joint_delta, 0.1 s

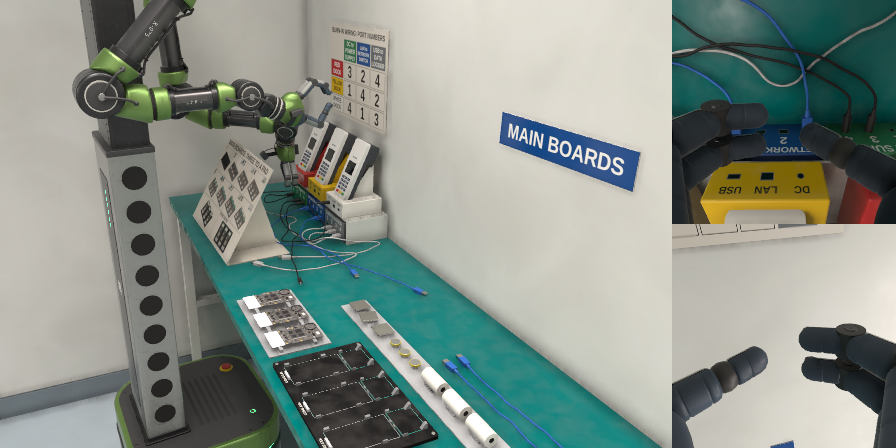R joints 1 -51 142 -2 -30 2, 389 -231 1263, 98 -4 19, -19 1 98, 21, tips 0 -20 129, 12 18 131, -12 19 131. L joints -35 -4 90 -38 -100 -67, 397 86 925, 6 -1 -100, 19 98 0, 21, tips 0 19 129, 12 -19 131, -12 -19 131. Torso joints 843. Base. Camera -360 -1658 1557, 44 82 -38, 88 -47 0

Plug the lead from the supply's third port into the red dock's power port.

R501500500502500497501t500499500i500500500m500500500 Lt500500500i500500500m500500500 B496444489
